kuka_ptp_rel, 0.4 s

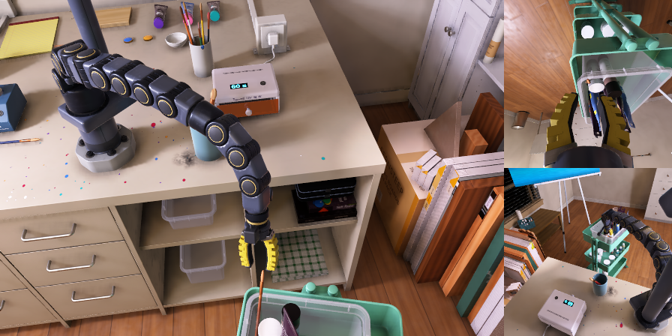R joints 15 27 -11 6 -18 21 83, 627 -70 886, 26 -31 -91, 92 37 13, 31. Camera 908 -389 1611, -45 51 -73, 78 62 -5

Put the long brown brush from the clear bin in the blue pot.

PTP_REL {A1 -0.21, A2 3.56, A3 1.33, A4 -3.19, A5 -3.27, A6 0.75, A7 -2.37}
GRIP(25.0)
